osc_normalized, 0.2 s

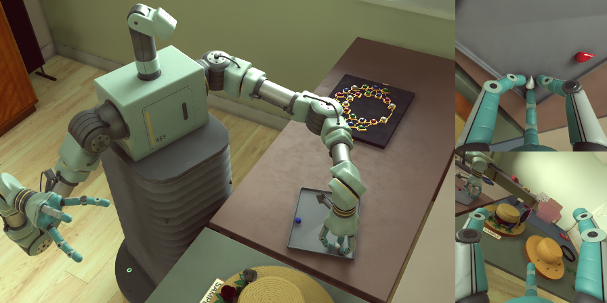R 314 -385 293, 90 43 -7, 43 -90 5, 142, tips 0 -82 147, 71 41 147, -71 41 147. L 610 187 19, -1 0 -100, -39 92 0, 22, tips 0 19 146, 16 -10 147, -16 -9 146. Base. Camera 1154 -557 1222, -60 43 -68, 62 78 -6

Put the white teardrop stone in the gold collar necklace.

[0.000, 0.000, 0.000, 0.000, 0.000, 0.000, -1.00, 0.000, 0.000, 0.000, 0.000, 0.000, 0.000, 0.000, 0.000, 0.000, 0.000, 0.000, 0.000, 0.000, 0.000, 0.000, 0.79, 0.000, -0.025, 0.001, -0.022, 0.015, 0.001, 0.022, 0.014, 0.000, 0.000, 0.000, 0.000]
